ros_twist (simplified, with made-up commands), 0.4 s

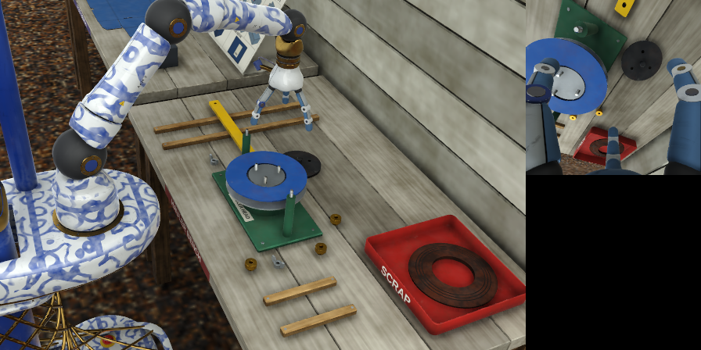R 593 111 208, 0 0 -100, 100 1 0, 142, tips 0 -82 147, 70 41 147, -71 41 147. Base. Camera -39 -1127 1063, 34 72 -61, 92 -39 6

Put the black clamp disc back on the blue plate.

twist: {linear: {x: 0.147, y: 0.054, z: -0.169}, angular: {x: 0.00, y: -0.01, z: 0.05}}
gripper: {position: 0.115}
thumb: {thumb_x: 0.000, thumb_y: 0.034, thumb_z: 0.001}
index: {index_x: -0.034, index_y: -0.022, index_z: 0.001}
middle: {middle_x: 0.037, middle_y: -0.019, middle_z: 0.001}
cmd_vel: {linear: {x: 0.000, y: 0.000}, angular: {z: 0.000}}
